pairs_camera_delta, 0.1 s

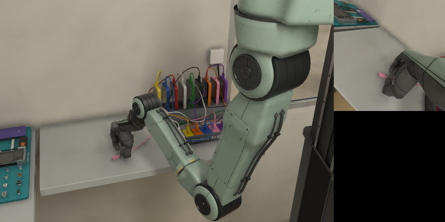R -159 145 1327, -9 91 41, -50 -40 77, 11, tips 22 34 129, 24 77 131, 8 52 90, -14 49 80. Camera 1612, -1 -88 -47

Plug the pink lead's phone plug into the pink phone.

position x=+0 y=+14 z=+6 rotation rx=-0.4 ry=-1.9 rz=-0.6 grip=-3 thumb thumb_x=+0 thumb_y=+1 thumb_z=+0 index index_x=+0 index_y=-2 index_z=+0 middle middle_x=+0 middle_y=+0 middle_z=+1 ring ring_x=+0 ring_y=+0 ring_z=+0
